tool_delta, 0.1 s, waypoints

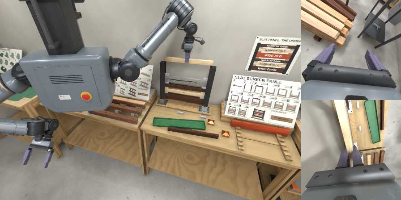R 247 412 1048, 0 100 0, -34 0 -94, 15. L -624 709 448, -19 59 -79, -97 -22 7, 94. Base. Camera 840, -2 58 81, 100 4 0

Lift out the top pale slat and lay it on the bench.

R498528490500499500485 L501500501500499500500 B500500500
